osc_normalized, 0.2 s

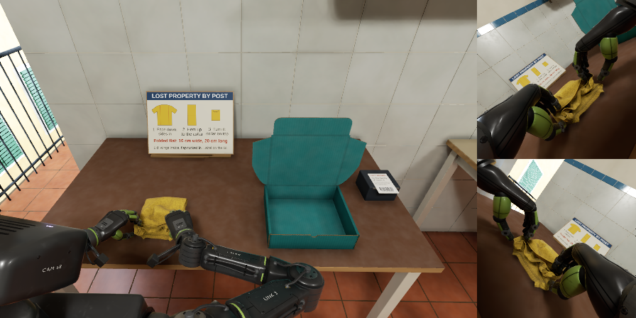R 452 -70 848, 47 25 -85, 75 40 53, 24, tips 15 27 124, 21 66 125, 4 66 125, -12 66 122, -27 68 109. L 450 65 846, 46 -25 -85, -75 40 -52, 23, tips 15 -27 124, 21 -66 125, 4 -66 125, -13 -66 122, -27 -68 109. Base. Camera -121 -309 1572, 80 2 -60, 2 -100 -1

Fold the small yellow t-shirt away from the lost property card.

[-0.029, -0.010, 0.009, -0.013, 0.026, 0.001, 0.52, 0.000, 0.000, 0.000, 0.000, 0.000, 0.000, 0.000, 0.000, 0.000, 0.000, 0.000, 0.000, 0.000, 0.000, 0.000, -0.027, 0.009, 0.013, 0.014, 0.025, 0.001, 0.58, 0.000, -0.027, -0.006, 0.000, 0.000, 0.000, 0.000, 0.000, 0.000, 0.000, 0.021, 0.000, 0.000, 0.026, 0.000, 0.000, 0.000, 0.000]
